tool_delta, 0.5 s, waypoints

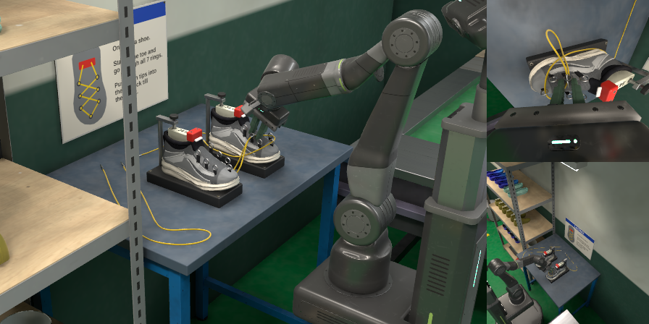R 54 752 1734, -23 87 43, -74 -44 51, 13. Base. Camera 859, 1 44 90, 100 -3 0

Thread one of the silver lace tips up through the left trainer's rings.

R498500500500500500487 B500500500
